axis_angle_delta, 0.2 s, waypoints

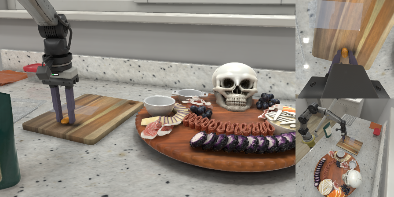R 333 392 944, 6 6 -100, 62 -78 0, 24. Camera 49 -305 1243, 60 74 -32, 78 -63 0

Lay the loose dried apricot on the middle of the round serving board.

position: 0.2 -0.3 2.6; rotation: 0.11 -0.13 0.99 0.7; gripper: 2.3
